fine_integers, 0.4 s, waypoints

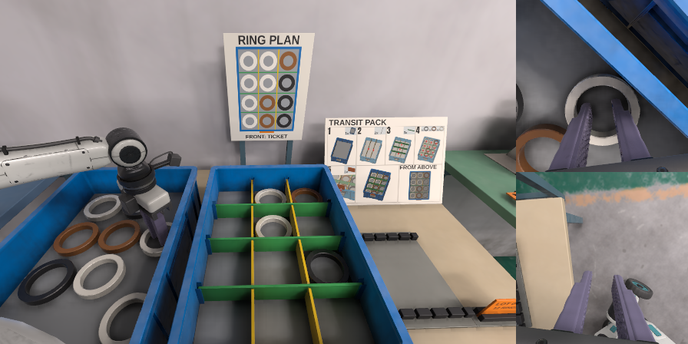R 370 -430 954, 0 0 -100, -96 -29 0, 28. L 370 439 817, 0 0 -100, -17 -99 0, 28. Base. Camera 148 41 1291, 72 38 -58, 47 -89 0
37023,-42998,95441,-25209,18734,-78,2810,37034,43851,81669,-31294,2679,-48,2806,0,0,0

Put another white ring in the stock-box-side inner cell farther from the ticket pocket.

37020,-43001,95440,-25209,18736,-78,2810,36992,43812,81674,-31297,2681,-52,5107,-1,0,1
